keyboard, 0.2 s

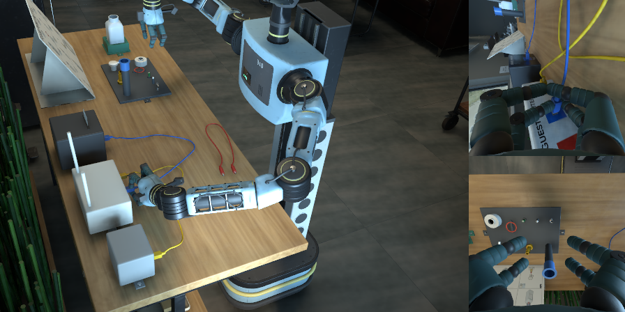R -233 823 1609, 0 100 0, 43 0 -90, 54, tips 19 -35 118, 19 35 118, -19 35 118, -19 -36 118. L -215 969 1032, -57 38 73, 22 93 -30, 0, tips 19 6 109, 19 -7 109, -19 5 121, -19 26 132. Base. Camera 1863, 4 64 77, 100 -7 0

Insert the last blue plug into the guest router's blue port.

L> thumb 0 1 1 index 0 -3 1 middle 0 -11 7 ring 0 34 6
